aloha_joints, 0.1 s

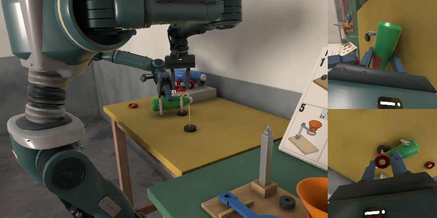R joints 88 23 -99 98 -93 81 -154, 437 -51 116, -1 0 -100, -75 66 1, 42. L joints 62 29 -88 79 126 -60 1, 412 -4 46, -36 -74 -57, 25 51 -82, 48. Torso joints 412. Base. Camera -246 -793 353, 59 74 -31, 77 -64 -6
[1.078, 0.512, -1.532, 1.374, 2.201, -1.045, 0.017, 0.44, 1.539, 0.400, -1.730, 1.704, -1.615, 1.408, -2.682, 0.38, 0.412, 0.000, 0.000, 0.000]

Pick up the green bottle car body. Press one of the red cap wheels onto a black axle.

[1.080, 0.511, -1.536, 1.373, 2.198, -1.046, 0.023, 0.42, 1.513, 0.396, -1.746, 1.693, -1.641, 1.385, -2.684, 0.29, 0.412, 0.000, 0.000, 0.000]
